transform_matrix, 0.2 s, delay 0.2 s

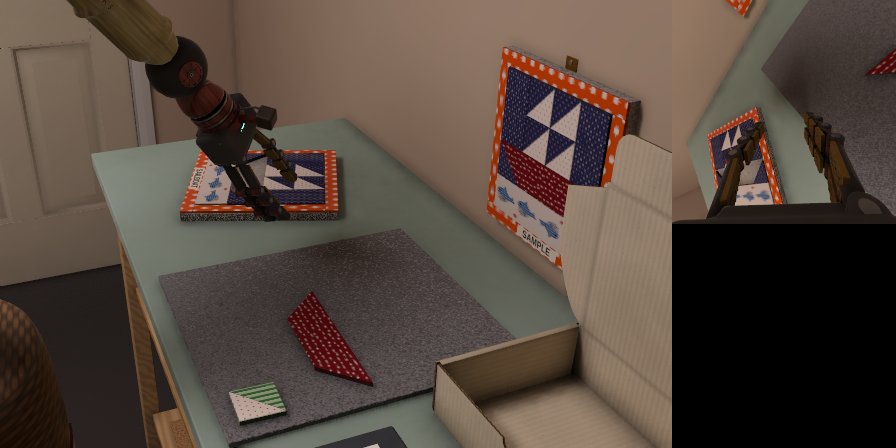R 560 178 114, 54 18 -82, -51 -71 -49, 66. Base. Camera 271 -937 653, 29 84 -46, 95 -32 0
matrix: 0.671 -0.510 0.538 0.560 -0.682 -0.709 0.179 0.178 0.290 -0.487 -0.823 0.114; gripper: 0.066
base: 0.000 0.000 0.000

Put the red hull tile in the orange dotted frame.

matrix: 0.479 -0.740 0.472 0.553 -0.857 -0.512 0.067 0.080 0.192 -0.437 -0.879 0.110
